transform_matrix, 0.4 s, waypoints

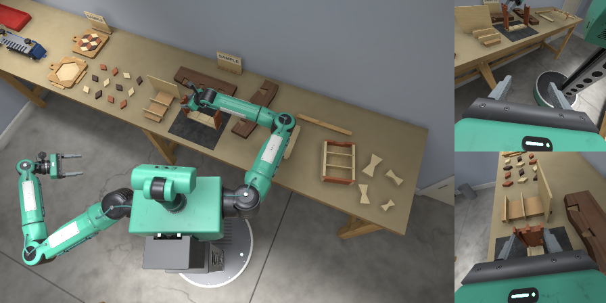R 653 62 957, 34 70 -63, 90 -44 0, 55. L 292 550 996, 25 -83 -50, -96 -28 -1, 80. Base. Camera -155 -253 2204, 38 7 -92, 0 -100 -7
right matrix: 0.273 0.900 0.340 0.653 0.570 -0.436 0.696 0.062 0.775 0.003 -0.632 0.957; gripper: 0.055
left matrix: 0.134 -0.960 0.247 0.292 -0.479 -0.281 -0.831 0.550 0.867 -0.007 -0.498 0.996; gripper: 0.080
base: 0.000 0.000 0.000

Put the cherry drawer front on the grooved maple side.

right matrix: 0.283 0.900 0.333 0.653 0.573 -0.437 0.694 0.062 0.769 -0.005 -0.639 0.953; gripper: 0.045
left matrix: 0.144 -0.958 0.249 0.292 -0.477 -0.288 -0.830 0.549 0.867 0.001 -0.499 0.996
base: -0.001 0.000 0.001
